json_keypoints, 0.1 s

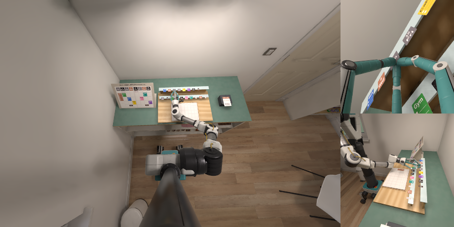R 731 -67 118, 98 1 -21, -21 0 -98, 1, tips 0 -9 199, 5 2 199, -5 2 199. Base. Camera 33 -8 1194, 38 -1 -93, -2 -100 0
{"arm": {"points": [613.6, -68.7, 142.7, 733.1, -67.3, 127.8, 728.7, -67.3, 107.5], "thumb": [0.0, -9.3, 199.3], "index": [5.4, 2.4, 198.5], "middle": [-4.9, 1.8, 198.6]}, "base": [0.0, 0.0, 0.000]}

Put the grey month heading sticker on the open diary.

{"arm": {"points": [613.6, -68.6, 143.6, 733.0, -67.2, 128.1, 728.8, -67.2, 108.4], "thumb": [0.0, -3.3, 197.3], "index": [3.5, 1.8, 198.2], "middle": [-2.4, 2.0, 197.8]}}
